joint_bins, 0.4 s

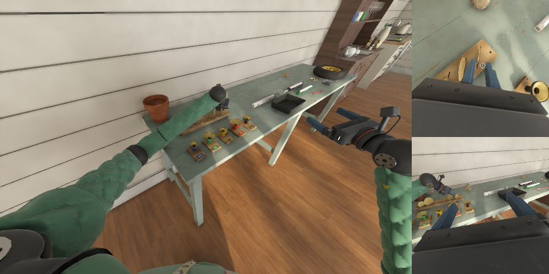R joints 4 35 17 143 -132 57 -3, 629 -354 263, 93 35 -7, 36 -92 18, 110. L joints 54 20 -48 95 -154 84 40, 946 35 77, 66 -9 -74, -14 -99 0, 22. Torso joints 600. Camera 143 10 546, 73 12 -67, 15 -99 0

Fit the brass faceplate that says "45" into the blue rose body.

128 128 128 128 128 128 128 255 135 131 116 119 132 119 136 52 128
